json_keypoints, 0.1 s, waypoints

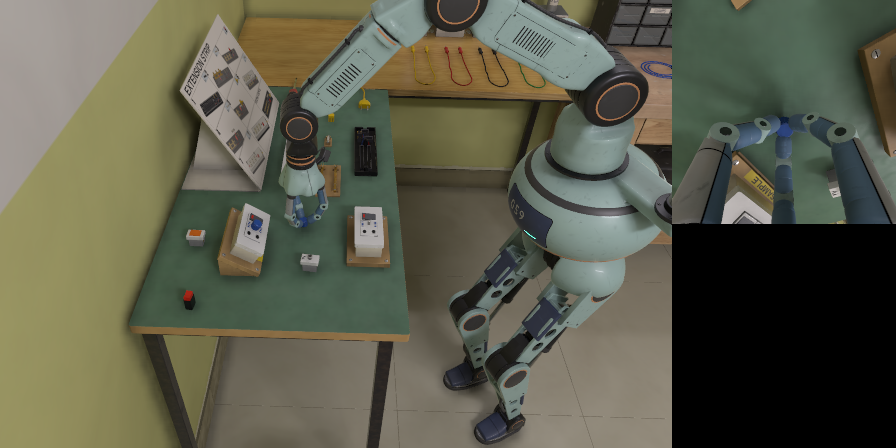R 541 -152 827, -1 0 -100, -15 99 0, 13, tips 0 -13 146, 13 7 146, -14 7 146. Base. Camera 797 735 1628, -26 -70 -66, -94 34 2
{"arm": {"points": [541.7, -152.4, 947.3, 543.1, -168.4, 827.3, 538.1, -135.6, 827.4], "thumb": [0.0, -13.4, 145.9], "index": [12.7, 7.0, 146.1], "middle": [-14.0, 7.4, 145.8]}, "base": [0.0, 0.0, 0.000]}

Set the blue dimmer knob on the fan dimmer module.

{"arm": {"points": [539.2, -150.0, 981.3, 540.5, -159.7, 861.3, 537.5, -139.7, 861.3], "thumb": [0.0, -4.0, 141.1], "index": [0.5, 0.4, 139.2], "middle": [-1.4, 0.8, 139.1]}, "base": [-0.4, -0.1, 0.000]}
